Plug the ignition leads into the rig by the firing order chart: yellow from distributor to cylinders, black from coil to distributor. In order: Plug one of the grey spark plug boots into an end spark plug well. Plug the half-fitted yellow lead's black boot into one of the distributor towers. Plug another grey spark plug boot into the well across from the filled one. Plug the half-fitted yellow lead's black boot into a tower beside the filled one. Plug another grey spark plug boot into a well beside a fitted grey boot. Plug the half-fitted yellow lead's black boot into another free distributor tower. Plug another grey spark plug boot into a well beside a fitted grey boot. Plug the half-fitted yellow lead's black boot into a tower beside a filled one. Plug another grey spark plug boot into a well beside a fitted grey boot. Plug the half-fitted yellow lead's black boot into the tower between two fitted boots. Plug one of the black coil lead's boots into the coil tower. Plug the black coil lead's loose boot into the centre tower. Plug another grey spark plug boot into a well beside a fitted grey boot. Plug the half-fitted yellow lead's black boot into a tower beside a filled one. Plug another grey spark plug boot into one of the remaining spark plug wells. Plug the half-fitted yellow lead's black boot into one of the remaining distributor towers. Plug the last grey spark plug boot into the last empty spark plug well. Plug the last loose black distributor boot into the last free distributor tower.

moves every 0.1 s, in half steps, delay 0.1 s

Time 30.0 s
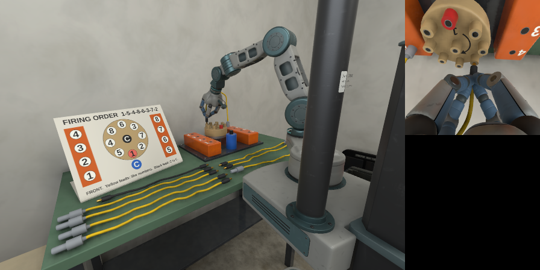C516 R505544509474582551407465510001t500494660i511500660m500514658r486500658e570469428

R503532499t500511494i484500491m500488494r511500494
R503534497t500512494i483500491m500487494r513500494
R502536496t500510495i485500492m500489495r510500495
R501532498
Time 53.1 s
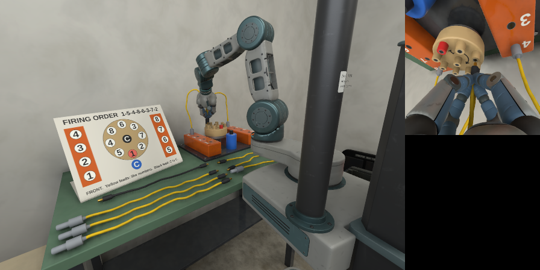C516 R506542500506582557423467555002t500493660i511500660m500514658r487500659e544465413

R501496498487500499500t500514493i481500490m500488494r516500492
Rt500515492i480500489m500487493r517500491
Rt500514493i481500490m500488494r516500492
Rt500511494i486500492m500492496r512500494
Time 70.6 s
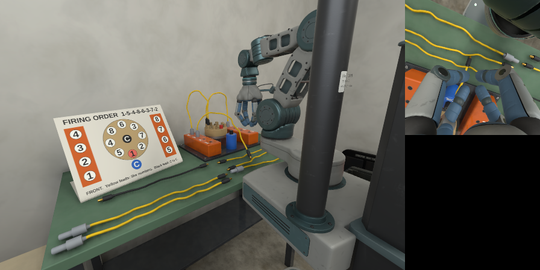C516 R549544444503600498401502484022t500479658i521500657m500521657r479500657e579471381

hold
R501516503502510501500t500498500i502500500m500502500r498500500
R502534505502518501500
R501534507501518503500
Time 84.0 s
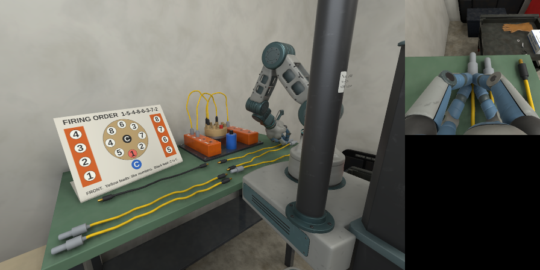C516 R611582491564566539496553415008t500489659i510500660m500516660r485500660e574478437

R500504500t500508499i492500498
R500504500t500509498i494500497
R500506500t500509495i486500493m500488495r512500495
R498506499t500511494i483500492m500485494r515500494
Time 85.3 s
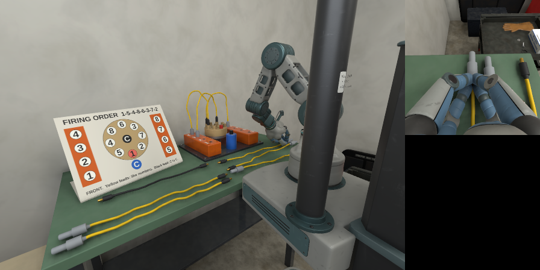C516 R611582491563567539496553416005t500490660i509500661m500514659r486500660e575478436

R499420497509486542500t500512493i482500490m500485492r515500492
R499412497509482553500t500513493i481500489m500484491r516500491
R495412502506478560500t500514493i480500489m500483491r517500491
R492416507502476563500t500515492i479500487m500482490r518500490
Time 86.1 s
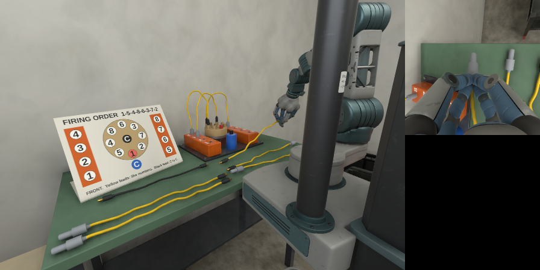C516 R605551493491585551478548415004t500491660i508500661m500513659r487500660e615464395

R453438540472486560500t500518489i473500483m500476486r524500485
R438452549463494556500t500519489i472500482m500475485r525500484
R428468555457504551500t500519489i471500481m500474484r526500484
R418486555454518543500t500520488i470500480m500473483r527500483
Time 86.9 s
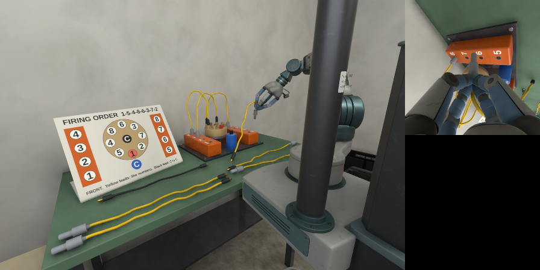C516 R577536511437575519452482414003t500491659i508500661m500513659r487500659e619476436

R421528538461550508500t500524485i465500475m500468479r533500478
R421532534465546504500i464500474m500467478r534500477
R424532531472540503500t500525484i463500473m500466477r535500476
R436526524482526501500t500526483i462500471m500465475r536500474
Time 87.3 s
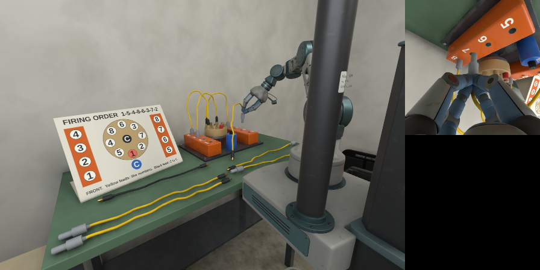C516 R560542519439577519429457445002t500491659i508500660m500513659r487500659e608477443

R454520514491514500500i461500470m500464474r537500473
R476510509t500527482i460500469m500464473r537500472
Rt500528481i459500468m500463472r538500471
R500500500i458500467m500462471r539500470
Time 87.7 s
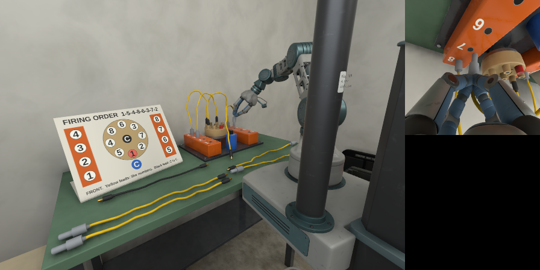C516 R550547523441578520423452459002t500491659i508500660m500512659r487500659e602478446

Rt500529480i458500465m500461470r540500469
Rt500530479i457500464m500460469r541500468
Ri456500463m500459468r542500467
Rt500531478i455500462m500459467r543500466
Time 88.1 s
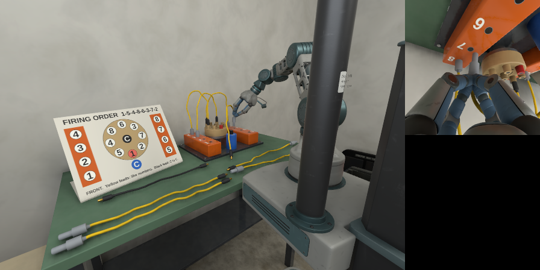C516 R550547523441578520423452458002t500492659i508500660m500512659r487500659e601477446

Rt500531477i455500460m500458465r543500464
Rt500532476i454500459m500457464r544500463
Rt500533476i453500458m500456463r545500462
Rt500533476i452500457m500456462r546500461
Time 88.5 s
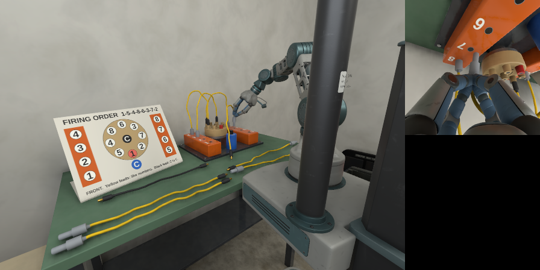C516 R550547523441578520423452458001t500492659i508500660m500512659r487500659e602477446

Rt500534475i452500456m500455461r546500460
Rt500534474i451500454m500454460r547500458
Rt500535473i450500452m500454458r548500457
Rm500453458r548500456
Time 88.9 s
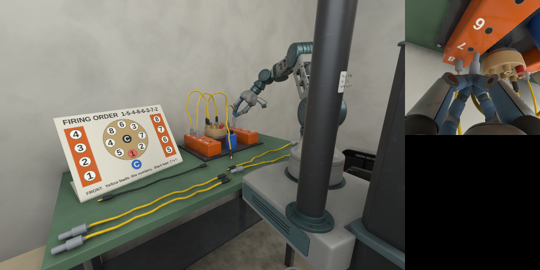C516 R550547523441578520423452458001t500492659i508500660m500512659r487500659e602477446

Rt500536472i449500450m500453456r549500455
Rt500536471i449500449m500452455r550500453
Rt500537470i448500447m500451453r550500452
hold
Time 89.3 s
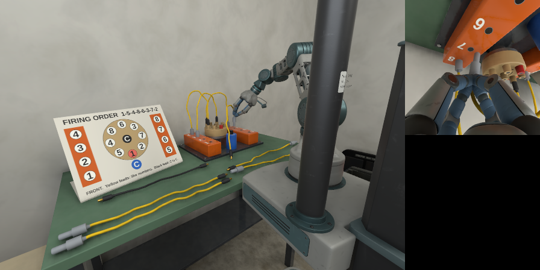C516 R550547523441578520423452458001t500492659i508500660m500512659r487500659e602477446

hold
hold
hold
hold
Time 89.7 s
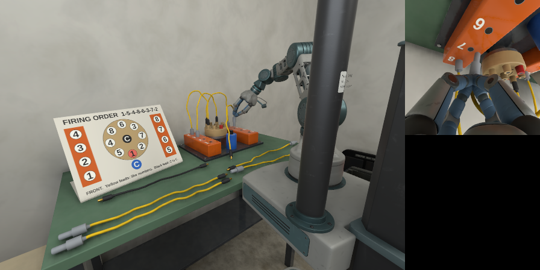C516 R550547523441578520423452458001t500492659i508500660m500512659r487500659e602477446

hold
hold
hold
hold
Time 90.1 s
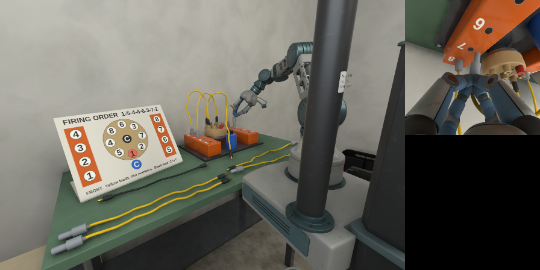C516 R550547523441578520423452458001t500492659i508500660m500512659r487500659e602477446

hold
hold
hold
hold
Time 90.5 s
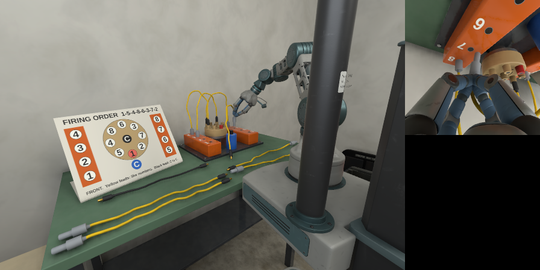C516 R550547523441578520423452458001t500492659i508500660m500512659r487500659e602477446

hold
hold
R501500498505500498500
R501500498511500496500
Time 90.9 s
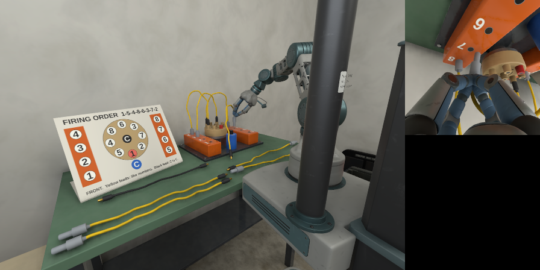C516 R550547523441578520423452458001t500492659i508500660m500512659r487500659e602477446

R499502497514500498500
R499504497514500498500
R499504497515500496500
R502502496517500497500
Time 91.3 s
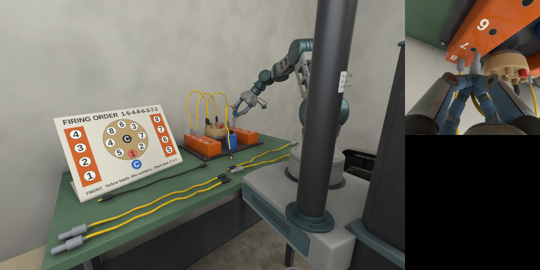C516 R550547523442577526422457455001t500492659i508500660m500512659r487500659e601475442

R502504496514500498500
R502504496512500497500
hold
R499500497503500499500
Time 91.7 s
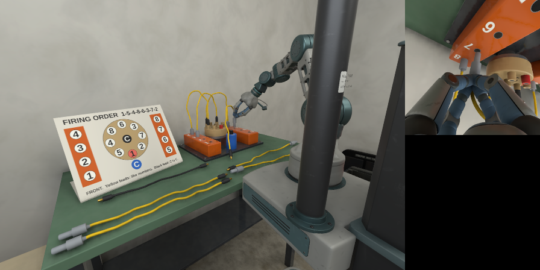C516 R550548522444575536421465450001t500492659i508500660m500512659r487500659e601472437

hold
hold
R500500500
hold
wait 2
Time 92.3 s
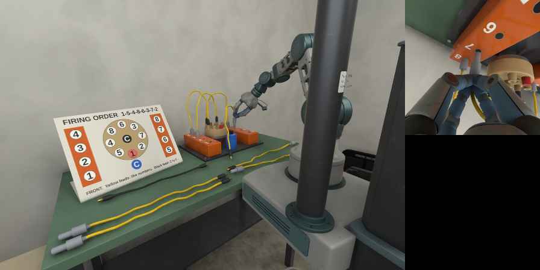C516 R550548522444575537421466449001t500492659i508500660m500512659r487500659e601472436

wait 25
R500508500502500501500
R499518502
R500522500502500501500
R500520500
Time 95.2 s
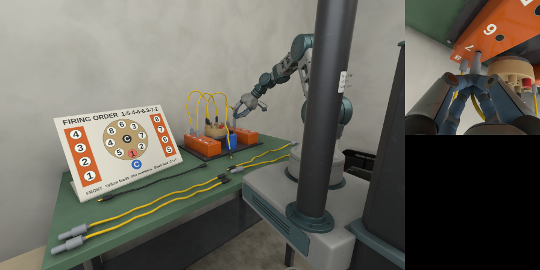C516 R550550522444574537421466449001t500492659i508500660m500512659r487500659e601472437

R500518500
R498518499
R498522499m500452454
R498528499t500534474i451500454m500455460r547500458
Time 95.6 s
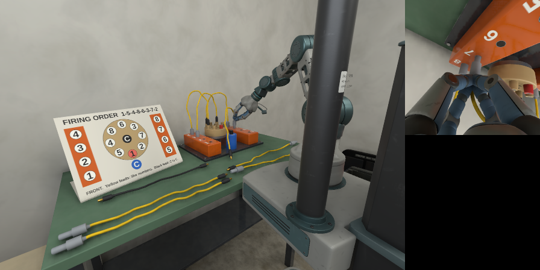C516 R550553523444573538421466449001t500492659i507500660m500512659r487500659e601473438

R500526500
R501534498t500531477i455500460m500458465r543500464
R498542499t500528481i459500467m500462471r539500470
R498546499t500525484i464500473m500467476r535500475e502516514
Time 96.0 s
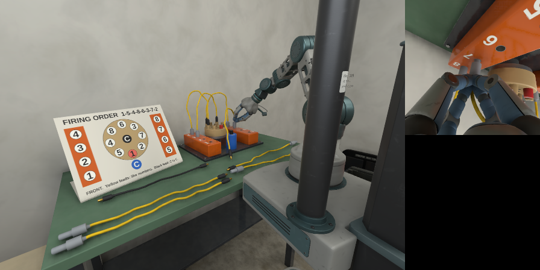C516 R550555522443572539421466448001t500492659i507500660m500512659r487500659e602474439

R500536500t500521488i469500479m500472482r530500481
Ri470500479m500473482r529500481
Rt500522487i469500479m500471481r530500480
Rt500523486i468500478m500470480r531500479
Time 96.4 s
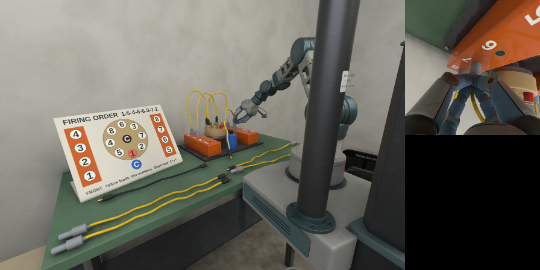C516 R550558522443572539422466448003t500491659i507500659m500512659r487500659e602475439

R500530500t500524485i467500476m500469479r532500478
Rt500525484i466500475m500468478r533500477
Ri465500474m500467477r534500476
Rt500526483i464500473m500466476r535500475
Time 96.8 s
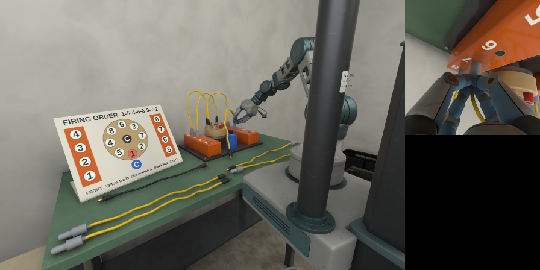C516 R550558522443572539422466448002t500491659i506500659m500512659r487500659e602475439

Rt500527483i463500472m500465475r536500474
Rt500527482i462500471m500464474r537500473
Rt500528482i461500470m500463473r538500472
Rt500529481i461500469m500463472r539500471
Rt500529480i460500467m500462470r540500469
Rt500530479i459500466m500461469r541500468
Rt500531479i458500465m500460468r541500467
Rt500528481i461500469m500463472r539500471
Rt500525485i466500475m500468478r534500477
Rt500523487i469500479m500471481r531500480
Rt500519489i473500483m500475485r526500484
Ri474500483m500476485
Rt500521488i473500482m500474484r527500483
Ri471500481m500473483r528500482
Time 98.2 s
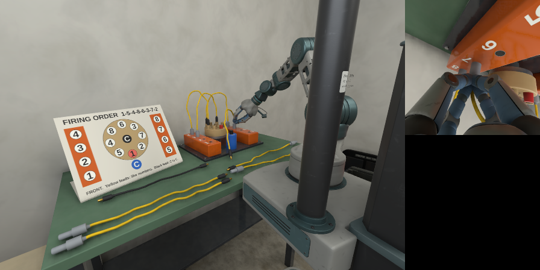C516 R550558522443572539422466448003t500490660i506500659m500513659r487500659e602475439

Rt500520488i473500482m500475484r526500483
Rt500517491i478500487m500480489r521500488
Ri478500486m500479488r522500487
Rt500513493i484500491m500485492r516500491
Rt500511495i487500494m500488495r513500494
hold
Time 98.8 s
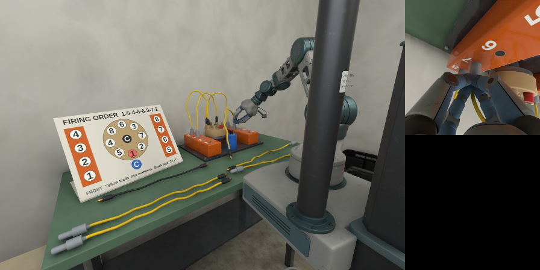C516 R550558522443572539422466448004t500490660i506500659m500513659r486500659e602475439

Ri487500493m500488494
Rt500512494i487500493m500487494r514500493
Rt500513494i485500492m500485493r515500492
Rt500514493i484500491m500484492r517500491
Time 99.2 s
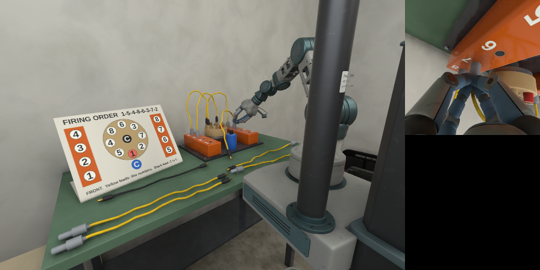C516 R550558522443572539422466448005t500489660i506500659m500513659r486500660e602475439

Rt500515492i483500490m500483491r518500490
Rt500516492i482500489m500482490r519500490
Rt500517491i480500488m500481489r520500488
Ri479500488m500480489r521500488
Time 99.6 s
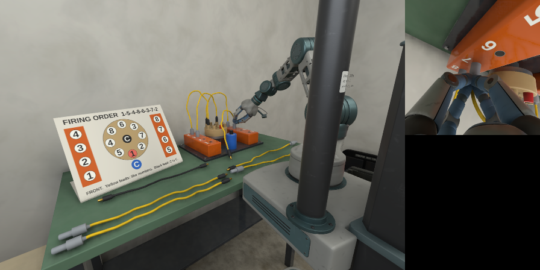C516 R550558522443572539422466448004t500490660i506500659m500513659r486500660e602475439

Rt500515492i483500490m500484491r517500490
Rt500512494i488500493m500488494r513500493
Ri486500493m500487494r514500493
Ri488500493m500488494r513500493
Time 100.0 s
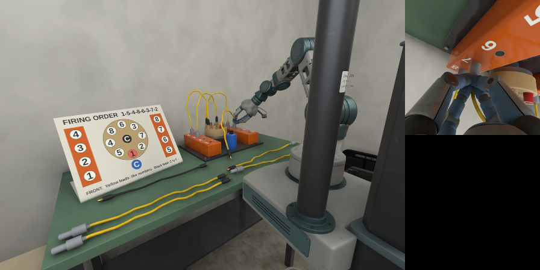C516 R550558522443572539422466448005t500489660i506500659m500514659r486500659e602475439

hold
hold
Rr513500494
R502520501497500497500t500510495i490500495m500489495r511500495
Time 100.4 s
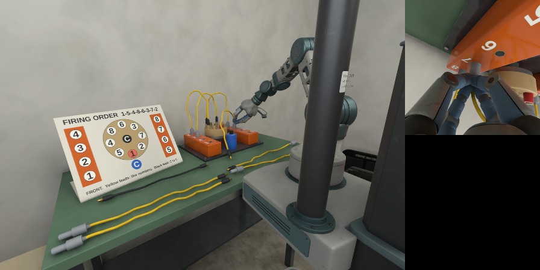C516 R550558522443572539422466448005t500489660i506500659m500514659r486500659e602475439

R500506500498500499500t500502496i500500497m500496496r504500496
R500500500500500500500t500493497i510500498m500504498r496500497
R500500500t500491498i513500498m500507499r494500498
R498498499t500492499m500506499r494500498
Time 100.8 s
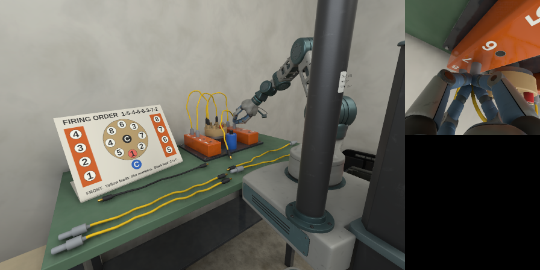C516 R550558522443572539422466448011t500486658i510500657m500516658r484500658e603475439

Rm500505499r495500499
R506490496t500498500m500503500r497500500
R518480489m500501500r499500500
R529468480m500499500
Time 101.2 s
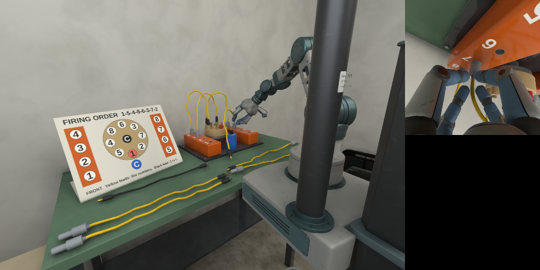C516 R551556522443572539422466448023t500480657i520500657m500521657r479500657e603474438

R533462471m500499500r501500500
R530470454494504499500
R519488425484512497500
R500502403474524495500
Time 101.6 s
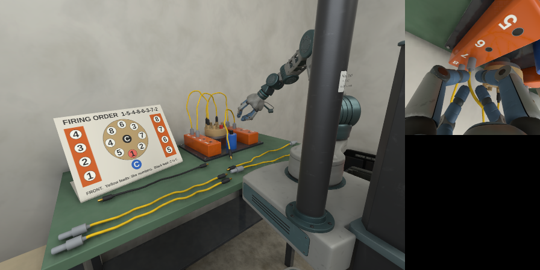C516 R557550514444573539420465451022t500480657i520500657m500521657r479500657e606470430

R480510390464534492500
R467512386458540490500
R458514386458544490500
R452514390459546488500
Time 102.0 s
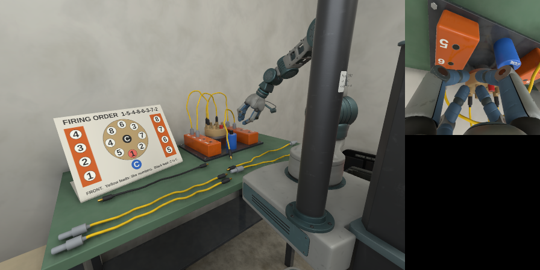C516 R553552491457585531410461482022t500480657i520500657m500521657r479500657e604464413

R448514393463546485500
R442512396464548483500
R439512397466550482500
R441514407473546483500
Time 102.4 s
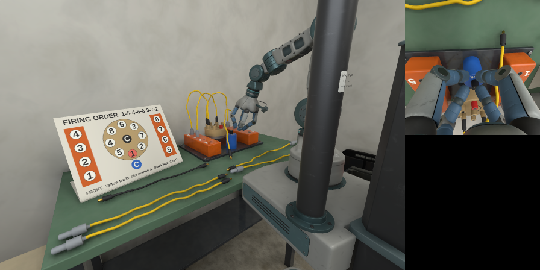C516 R543554468475595519407471523022t500480657i520500657m500521657r479500657e601463403

R447512419477540483500
R458510434483528488500
R467508452492514494500
R480506467496504498500
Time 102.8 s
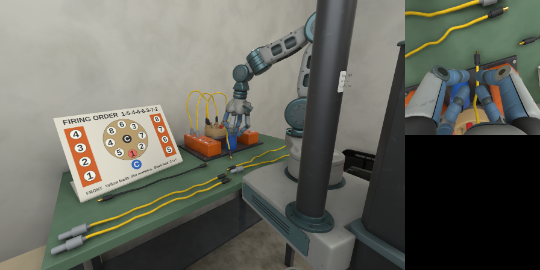C516 R533557452488599511414485549022t500480657i520500657m500521657r479500657e595464406

hold
hold
R499500502500500500500
hold
